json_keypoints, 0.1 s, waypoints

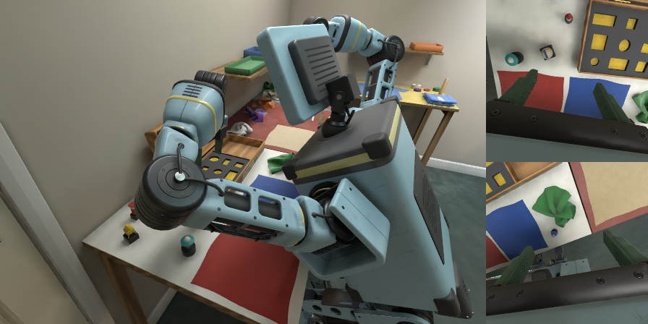R 347 -257 1110, 0 0 -100, 0 -100 0, 110. L 455 199 1001, 10 1 -100, 7 -100 0, 90. Base. Camera 60 650 1374, 44 -71 -55, -84 -54 3
{"right": {"points": [346.8, -257.6, 1230.2, 346.9, -192.5, 1110.2, 346.9, -322.5, 1110.1]}, "left": {"points": [443.1, 197.2, 1120.6, 458.2, 143.6, 1000.9, 450.9, 253.4, 1001.4]}, "base": [0.0, 0.0, 0.000]}

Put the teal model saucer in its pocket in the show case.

{"right": {"points": [346.8, -257.4, 1230.3, 347.0, -192.4, 1110.2, 347.0, -322.4, 1110.3]}, "left": {"points": [431.6, 234.1, 1094.7, 444.6, 183.4, 974.8, 438.5, 287.3, 975.4]}}
